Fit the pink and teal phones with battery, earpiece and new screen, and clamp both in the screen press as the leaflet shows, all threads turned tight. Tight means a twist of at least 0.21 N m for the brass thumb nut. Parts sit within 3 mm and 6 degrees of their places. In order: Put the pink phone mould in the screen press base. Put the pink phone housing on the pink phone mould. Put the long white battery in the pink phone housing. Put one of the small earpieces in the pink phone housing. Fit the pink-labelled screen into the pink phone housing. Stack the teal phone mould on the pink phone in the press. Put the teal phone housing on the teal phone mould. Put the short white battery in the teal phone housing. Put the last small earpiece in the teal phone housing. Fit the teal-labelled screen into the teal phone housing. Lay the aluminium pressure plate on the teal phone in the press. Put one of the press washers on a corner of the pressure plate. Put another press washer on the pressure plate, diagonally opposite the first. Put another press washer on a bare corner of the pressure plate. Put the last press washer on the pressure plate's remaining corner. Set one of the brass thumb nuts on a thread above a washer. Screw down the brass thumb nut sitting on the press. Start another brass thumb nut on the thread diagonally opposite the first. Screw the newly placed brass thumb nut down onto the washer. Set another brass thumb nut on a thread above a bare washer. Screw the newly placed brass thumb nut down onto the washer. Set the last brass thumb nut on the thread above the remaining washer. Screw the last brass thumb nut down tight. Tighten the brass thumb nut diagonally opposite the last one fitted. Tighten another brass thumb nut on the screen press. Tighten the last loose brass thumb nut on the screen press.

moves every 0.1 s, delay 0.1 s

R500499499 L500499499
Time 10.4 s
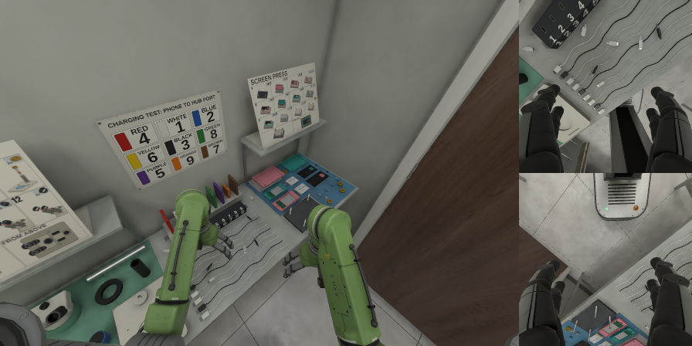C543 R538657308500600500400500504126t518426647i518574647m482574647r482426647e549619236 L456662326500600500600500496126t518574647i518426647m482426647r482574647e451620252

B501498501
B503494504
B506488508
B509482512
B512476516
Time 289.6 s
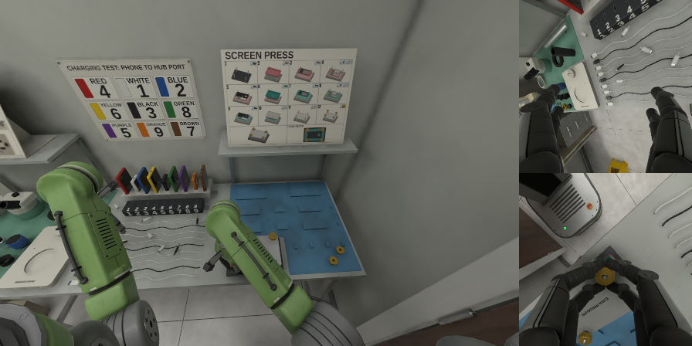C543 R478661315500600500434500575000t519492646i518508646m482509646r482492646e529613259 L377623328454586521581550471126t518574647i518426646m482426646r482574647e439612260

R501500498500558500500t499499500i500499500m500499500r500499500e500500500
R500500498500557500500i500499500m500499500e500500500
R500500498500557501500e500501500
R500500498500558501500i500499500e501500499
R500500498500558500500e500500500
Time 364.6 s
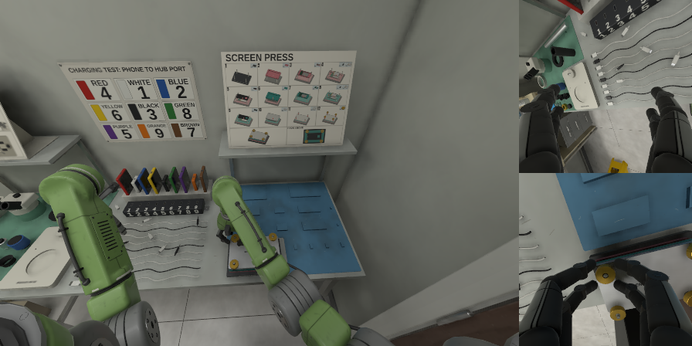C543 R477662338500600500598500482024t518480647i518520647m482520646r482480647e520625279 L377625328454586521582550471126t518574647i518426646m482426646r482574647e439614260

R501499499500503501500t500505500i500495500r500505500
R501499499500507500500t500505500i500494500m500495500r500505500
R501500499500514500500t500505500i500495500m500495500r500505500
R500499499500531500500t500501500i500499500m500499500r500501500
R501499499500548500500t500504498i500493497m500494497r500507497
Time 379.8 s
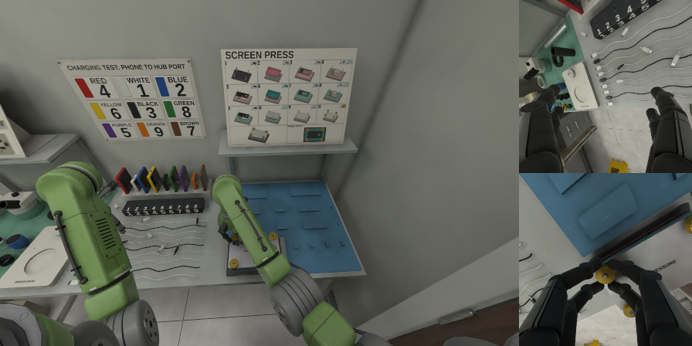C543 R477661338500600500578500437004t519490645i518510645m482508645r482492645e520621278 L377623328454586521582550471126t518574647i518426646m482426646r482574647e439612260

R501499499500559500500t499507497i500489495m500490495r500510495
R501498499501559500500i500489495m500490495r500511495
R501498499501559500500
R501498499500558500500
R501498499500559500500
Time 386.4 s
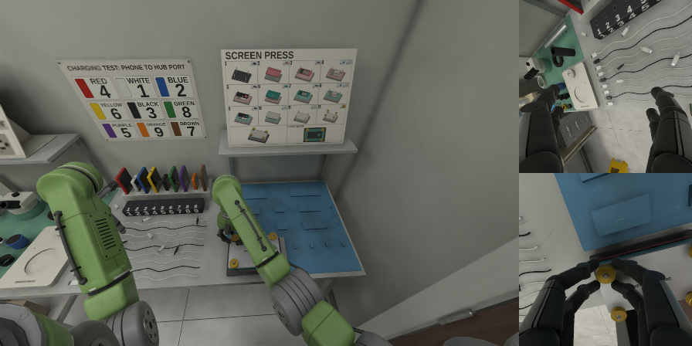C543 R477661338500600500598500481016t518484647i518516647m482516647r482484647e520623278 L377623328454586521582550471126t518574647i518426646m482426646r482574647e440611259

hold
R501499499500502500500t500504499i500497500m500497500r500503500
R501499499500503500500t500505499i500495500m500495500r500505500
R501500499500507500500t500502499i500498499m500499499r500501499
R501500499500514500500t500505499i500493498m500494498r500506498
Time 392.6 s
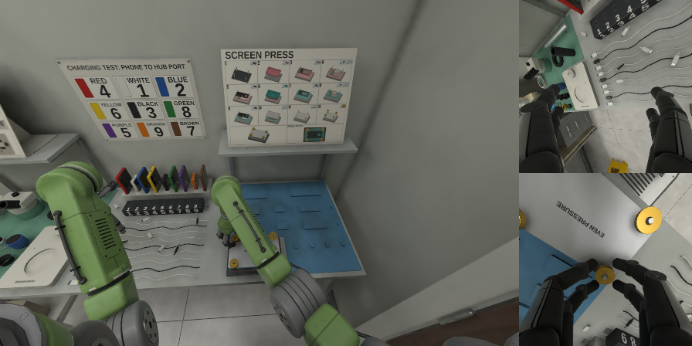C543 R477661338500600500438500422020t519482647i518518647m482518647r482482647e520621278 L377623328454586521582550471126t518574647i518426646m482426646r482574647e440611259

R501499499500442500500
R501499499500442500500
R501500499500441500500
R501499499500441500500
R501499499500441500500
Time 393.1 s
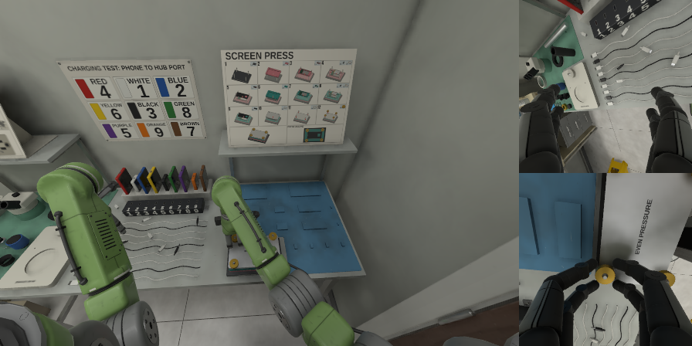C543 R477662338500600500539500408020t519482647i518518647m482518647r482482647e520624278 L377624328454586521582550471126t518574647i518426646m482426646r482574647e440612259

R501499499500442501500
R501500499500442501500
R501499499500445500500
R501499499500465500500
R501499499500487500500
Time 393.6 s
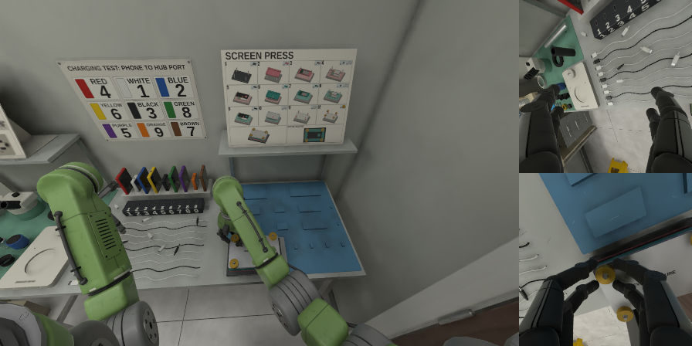C543 R477662338500600500599500485020t519482647i518518647m482518647r482482647e519627279 L377623328454586521582550471126t518574647i518426646m482426646r482574647e440611259

hold
hold
Rt500504500i500489497m500496500r500511497
hold
Ri500489497m500497500r500511497
Ri500489496r500510497
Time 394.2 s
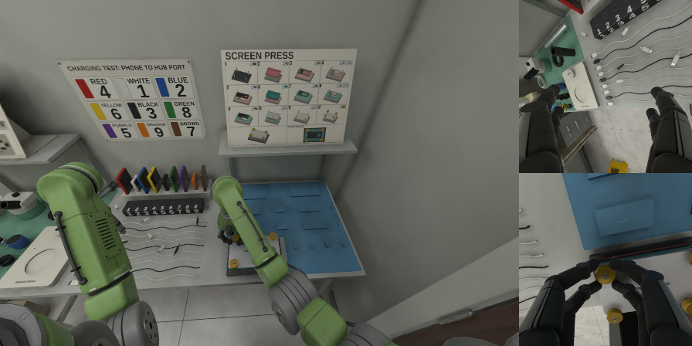C543 R477662338500600500599500489010t519485647i518512645m482515647r482489645e519627279 L377624328454586521582550471126t518574647i518426646m482426646r482574647e440611259

R500499499i500488495r500511495
Ri500489495
Ri500491496r500508496
Ri499491496r500506497
Ri499492496r501505498
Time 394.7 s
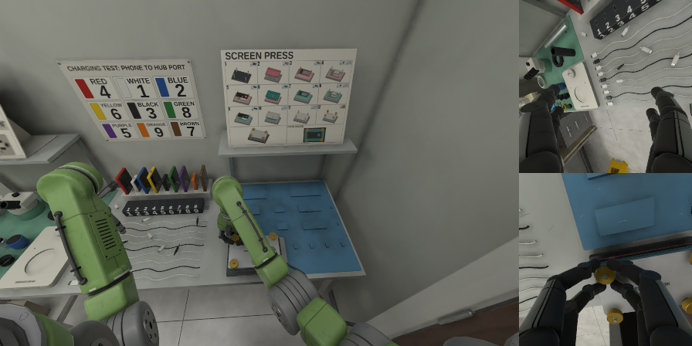C543 R477662337500600500599500489008t519486647i518510645m482515647r482493644e519627279 L377623328454586521582550471126t518574647i518426646m482426646r482574647e439611259

Ri499492496r501504498
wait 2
R500498499500519500500
R500499499500539500500
R501499499501548500500
R501498499501549500500
R501498499500549500500
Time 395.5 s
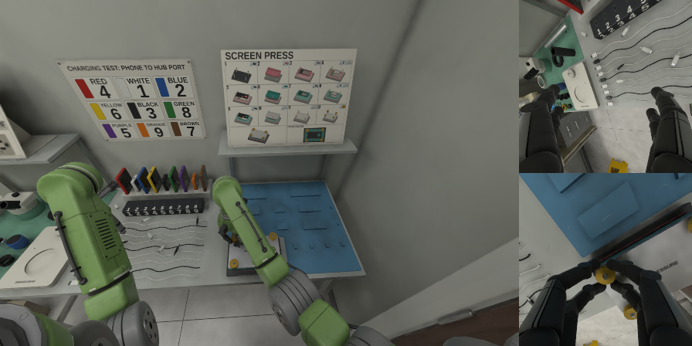C543 R477662337500600500580500440007t519486647i518509644m482515647r482493644e520625278 L377624328454586521582550471126t518574647i518426646m482426646r482574647e440611259

R501498499500549500500
R501498499500549500500
R501499499500549500500
R501499500500548500500
R501498499501548500500
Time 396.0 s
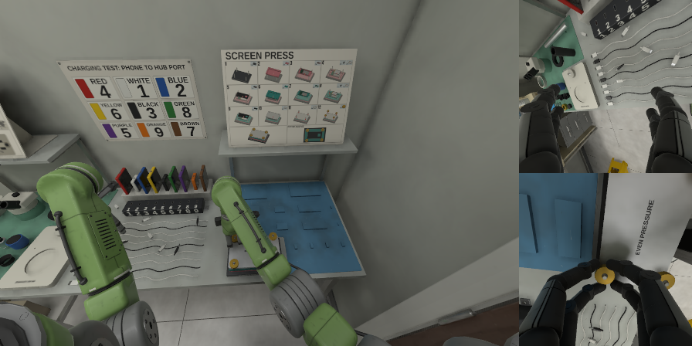C543 R477662337500600500503500400007t519485647i518509644m482515647r482493644e520620277 L377624328454586521582550471126t518574647i518426646m482426646r482574647e440611259

R501498499501549500500
R501499499500549500500
R502498499500549500500
R502498499500546500500
R501499499500531500500
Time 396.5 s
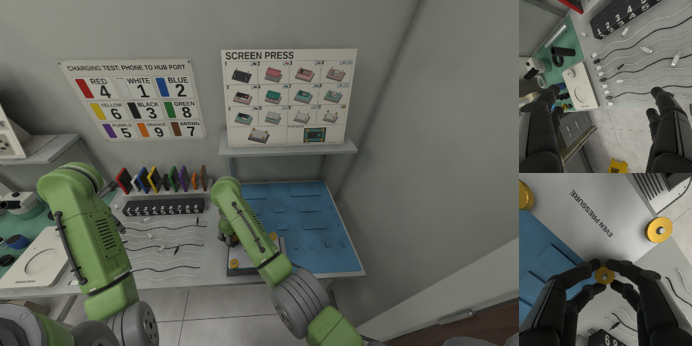C543 R477662337500600500425501434007t519485647i518508644m482515647r482493644e521616276 L377624328454586521582550471126t518574647i518426646m482426646r482574647e440611259

R501498498500516500500r500503499
R501498498i500495498
hold
hold
R501499498500520500500
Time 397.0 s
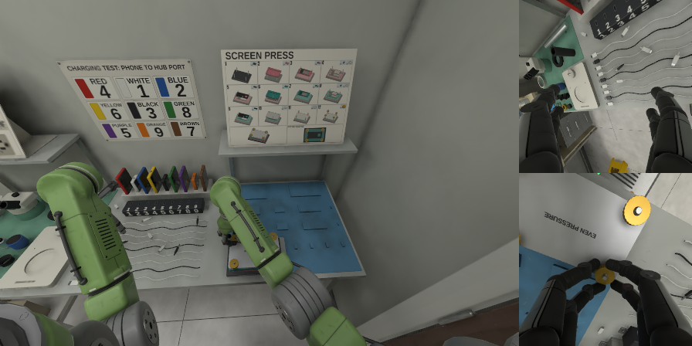C543 R477662337501600500412501453006t519485647i518508644m482515647r482492644e521615276 L377624328454586521582550471126t518574647i518426646m482426646r482574647e440611259

R501499498500538500500
R502499498500533500500
R502499498500517501500
Re500492500
hold
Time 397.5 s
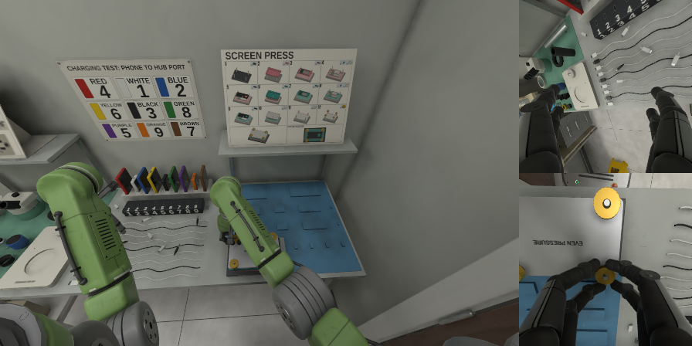C543 R477662337500600500400500492006t519485647i518508644m482515647r482493644e522613276 L377624328454586521582550471126t518574647i518426646m482426646r482574647e440611259

R501499498500500500500
hold
R500499498500503500500
R500499498500520500500
R501499498500536500500
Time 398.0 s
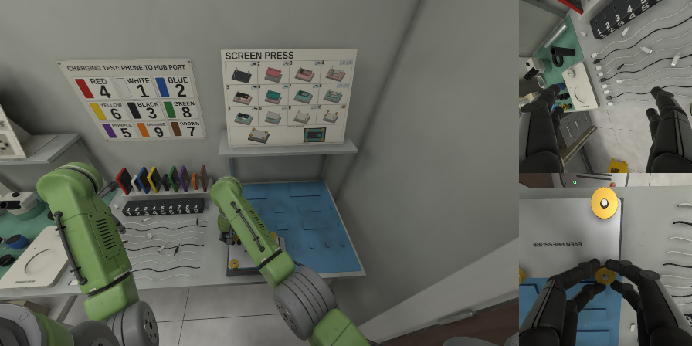C543 R477662338500600500400500497006t519485647i518507644m482515647r482493644e522612275 L377624328454586521582550471126t518574647i518426646m482426646r482574647e440611259

R501499498500531500500
R501498498500517500500
R500498498500506500500
hold
hold
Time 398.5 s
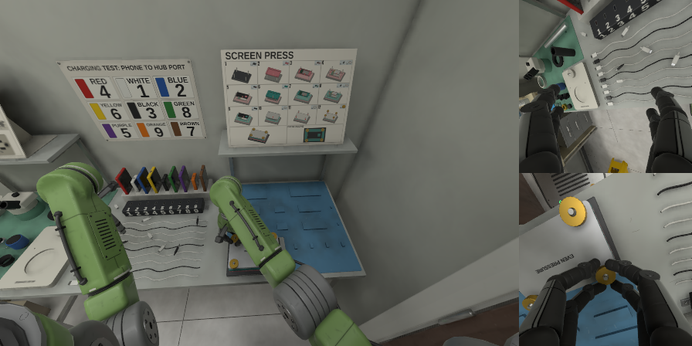C543 R477662337501600500406501534005t519485647i518507644m482515647r482494644e522610275 L377624328454586521582550471126t518574647i518426646m482426646r482574647e440611259

R501499498500521501500
R500499498500538501500
R500498499500532500500
R500498499500516500500
R500498499500506500500
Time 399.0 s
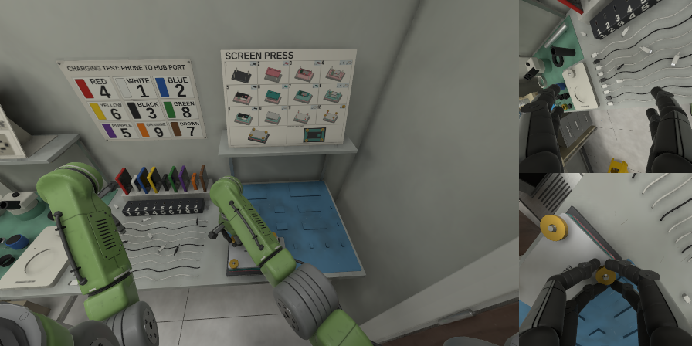C543 R477662338501600500426501567005t519485647i518507644m482515647r482494644e522607275 L377623328454586521582550471126t518574647i518426646m482426646r482574647e440611259

hold
Ri500498499r500502499
hold
R501499498500504501500
R501499498500521501500
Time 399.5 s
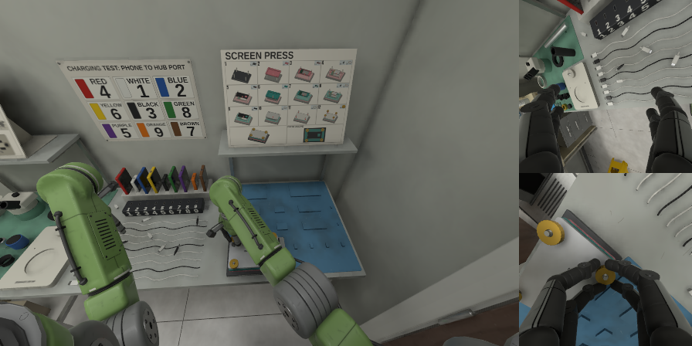C543 R477662338501600500428501569005t519486647i518507644m482515647r482493644e522607275 L377624328454586521582550471126t518574647i518426646m482426646r482574647e439611259

R500499498500537500500
R500499499500531500500
R500498499501516500500
R500498499501506500500
R500498499500502500500
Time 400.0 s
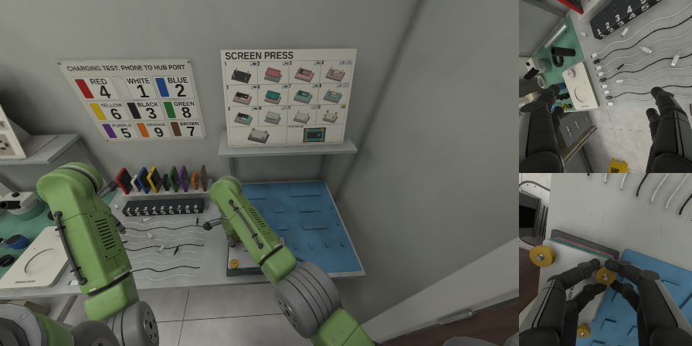C543 R477662338501600500461500592005t519486647i518507644m482515647r482494644e522605275 L377624328454586521582550471126t518574647i518426646m482426646r482574647e439611259

hold
hold
R500498498500514500500
R500498498500526500500
R500499499501523501500
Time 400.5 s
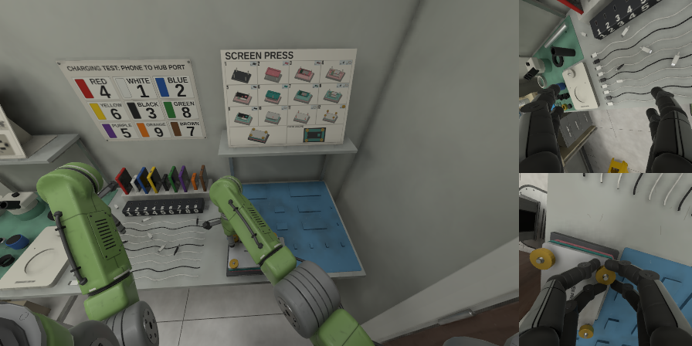C543 R477662337501600499474501597005t519486647i518507644m482515647r482494643e522604275 L377624328454586521582550471126t518574647i518426646m482426646r482574647e439611259

R501498499501513501500
R501498499500506500500
hold
hold
hold
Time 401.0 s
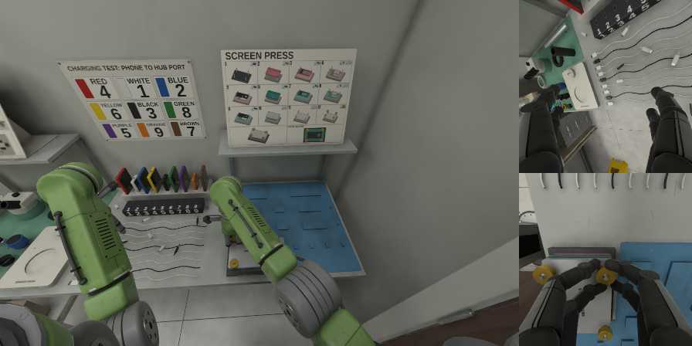C543 R477662337500600499491501600005t519486647i518507644m482515647r482495643e522603275 L377624328454586521582550471126t518574647i518426646m482426646r482574647e440611259

hold
hold
R500498499
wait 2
R501497499500509500500e500501500
R501497499500516500500e500505500 Le499500501
R501498499500515500500
R501498499501510500500
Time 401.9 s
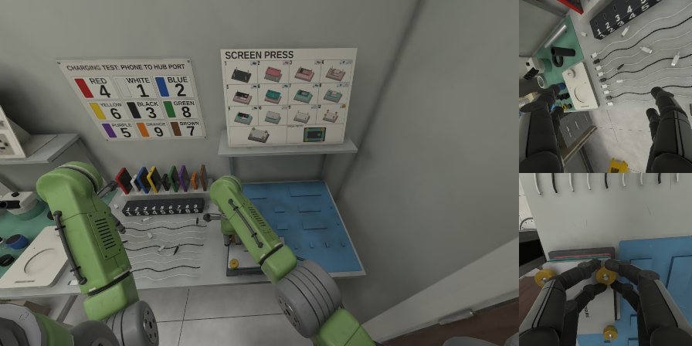C543 R477662337500600499505501600005t519486647i518507644m482515647r482494644e522604275 L377623328454586521582550471126t518574647i518426646m482426646r482574647e440611259

hold
R501498498500502500500
hold
R501498499
R501498499500503500500
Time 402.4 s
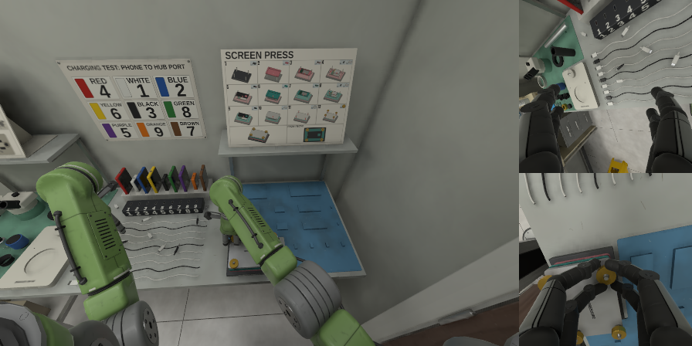C543 R477662337501600499511501599005t519486647i518507644m482515647r482495643e522604275 L377623328454586521582550471126t518574647i518426646m482426646r482574647e440611259

R501498499500515500500
R501498499501525500500
R501498499501522500500
R501498499500513501500i500499500e500502501 Le500499501
R501497499500506501500
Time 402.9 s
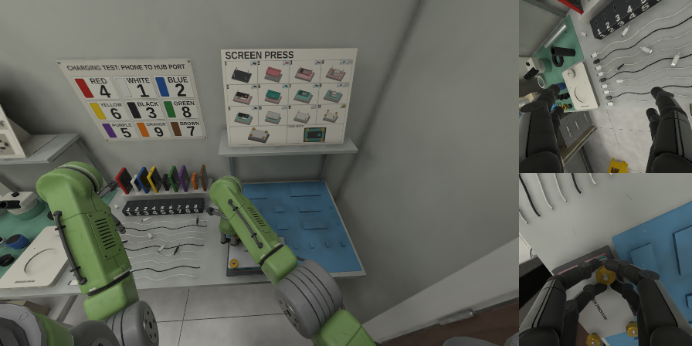C543 R477662337500600500537500593005t519486647i518506644m482515647r482495643e522603275 L377623328454586521582550471126t518574647i518426646m482426646r482574647e440611259

hold
hold
hold
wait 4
R501497498500514500500
R501497498500526500500e499501501
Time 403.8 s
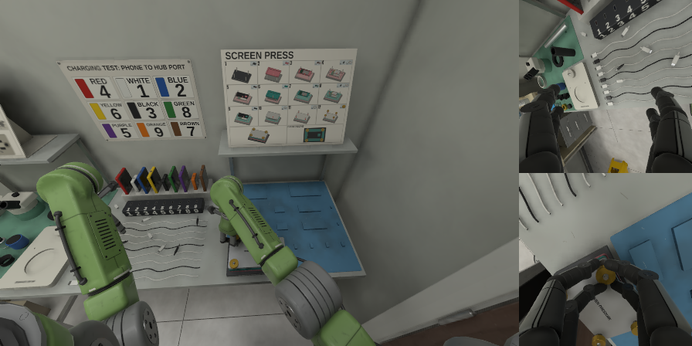C543 R477662337500600500541500591005t519486647i518506644m482515647r482495644e522603275 L377623328454586521582550471126t518574647i518426646m482426646r482574647e440611259

R501497498500524500500
R501497499500514500500
hold
hold
hold
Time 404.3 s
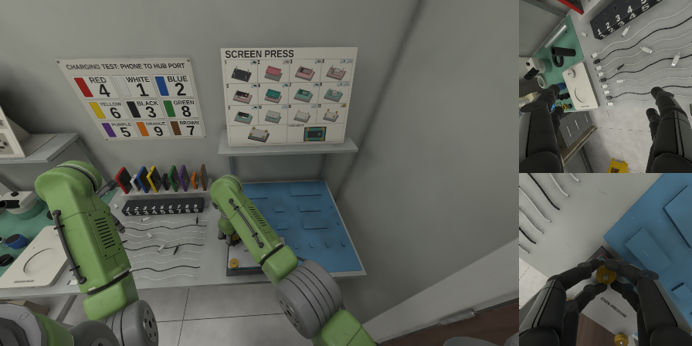C543 R477661337500600500565500576005t519486647i518506644m482515647r482495644e522603275 L377622328454586521581550471126t518574647i518426646m482426646r482574647e439611259

R501497498500515500500
R501497498500527500500
R501497498500523500500e499500501 Le500499501
R501497498500513500500
R501497498500506500500
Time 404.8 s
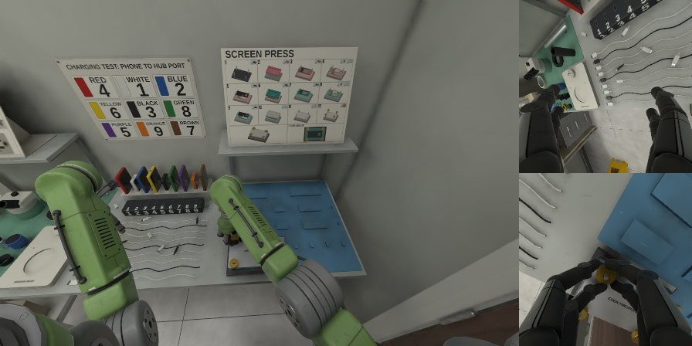C543 R477661337500600499583500556005t519486647i518506644m482515647r482495644e522603275 L377623328454586521582550471126t518574647i518426646m482426646r482574647e440611259

hold
hold
R501497498500509500500
R501497498500516500500
R501497498500515500500
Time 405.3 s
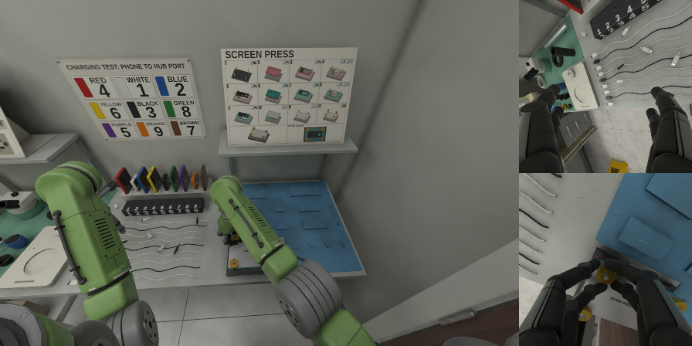C543 R477661337500600499589500547004t519486647i518506644m482515647r482495644e522602275 L377623327454586521582550471126t518574647i518426646m482426646r482574647e440611259

R501497498500510500500
R501497498500506500500
hold
hold
R501497498501508500500e500503501 Le500499501
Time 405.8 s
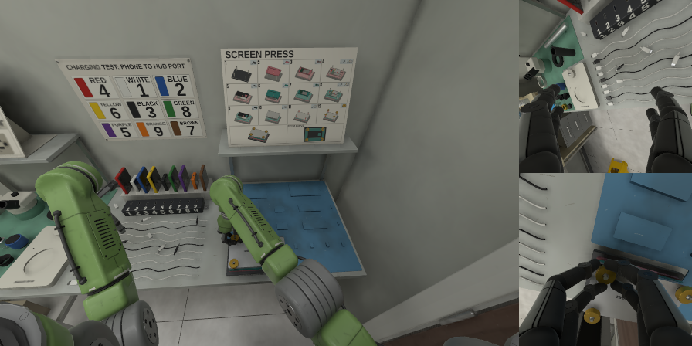C543 R477661337500600499594500535004t519486647i518506644m482515647r482495644e522602275 L377623327454586521582550471126t518574647i518426646m482426646r482574647e440611259

R501497498501516500500e500505501
R501497498500515500500
R501497498500510500500
R501497498500506500500
hold
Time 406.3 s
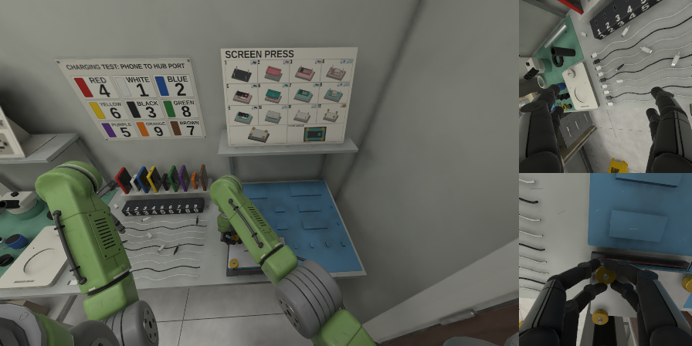C543 R477661337500600500599500517004t519486647i518506644m482515647r482495644e522603274 L377623327454586521582550471126t518574647i518426646m482426646r482574647e440611259

hold
Rt500495500i500507501m500505500r500493501
Ri500506499r500494499
hold
Ri500506499r500494499
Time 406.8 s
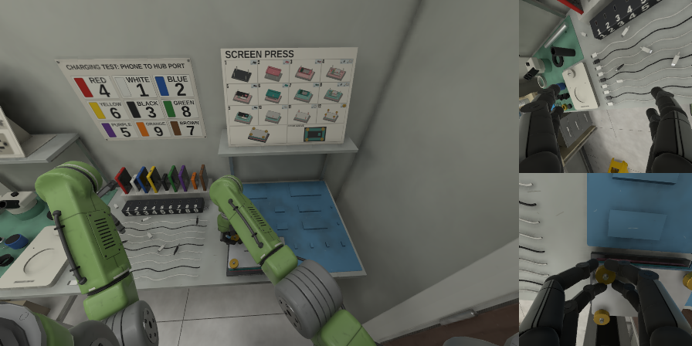C543 R477661337500600500599500516011t519481647i518508644m482519647r482492643e522603275 L377623327454586521582550471126t518574647i518426646m482426646r482574647e440611259

Ri500506500r500493500
Ri500508501r500491502
Ri500510502r500492502
Ri500507502r500495502
Ri500502502r500498502
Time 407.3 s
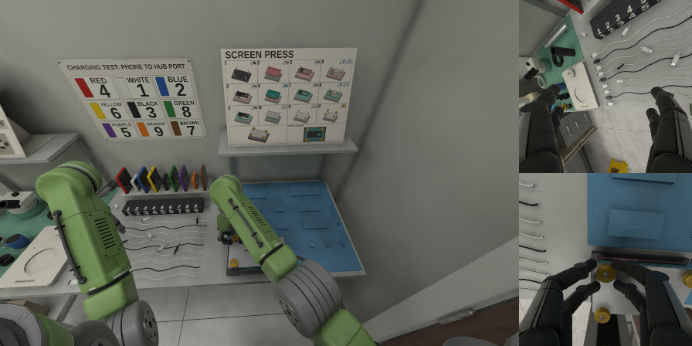C543 R477661337500600500599500515023t519481647i518520645m482520647r482482644e522602275 L377623328454586521582550471126t518574647i518426646m482426646r482574647e439611259

Ri500499501r500499502
Ri500498501
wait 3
R501500499
R501501499
hold
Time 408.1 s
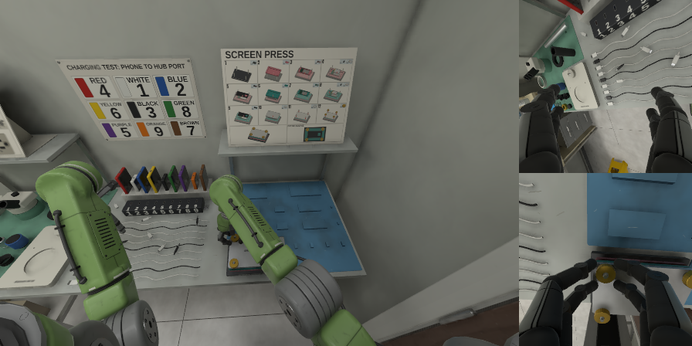C543 R477661337500600500599500515023t519481647i518520647m482520647r482480646e522603275 L377623328454586521582550471126t518574647i518426646m482426646r482574647e439611259

hold
hold
R501499499500499501500t500502499i500498499m500497499r500501500
R501499499500497501500t500506498i500492497m500491497r500507498
R501499499500493500500t500502500i500498500m500498500r500501500
R501500499500486500500t500505499i500493498m500493498r500507498
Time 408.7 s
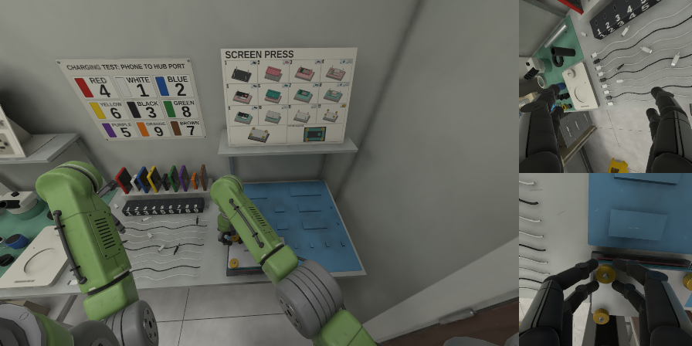C543 R477661337500600499598500520015t519485646i518515645m482514645r482484645e522603275 L377623328454586521582550471126t518574647i518426646m482426646r482574647e439611259

R500499500500469500500t500497501i500503501m500504501r500498501
R501499499500453500500i500502501m500503501e499511502 Le500499501
R501499499500445500500i500504502
R501500499500444500500i500502501r500498501
R501499499500444500500
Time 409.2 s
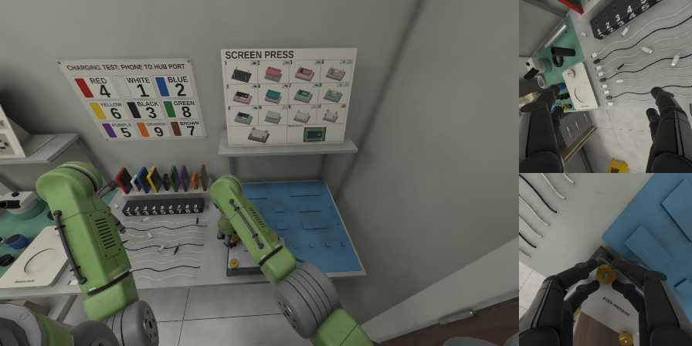C543 R477662338500600499553500585020t519482646i518518647m482517646r482482646e522607276 L377623328454586521582550471126t518574647i518426646m482426646r482574647e440611259

R501499499500444501500
R501499499500443501500
R501500499500444500500e498512502 Le500499501
R501499499500444500500
R500499499500444500500
